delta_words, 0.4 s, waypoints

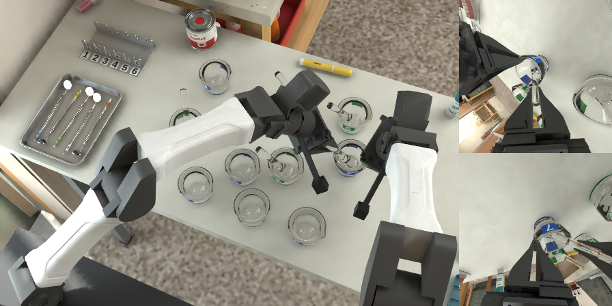R 207 987 456, -3 88 48, -83 -29 48, 6. L 136 960 484, 51 81 30, -78 58 -25, 12. Camera 1041, -7 89 44, 100 7 0

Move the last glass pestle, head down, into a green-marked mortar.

R right 0 tipaway 0 close 2 L left 3 up 3 near 2 tipaway 0 close 4
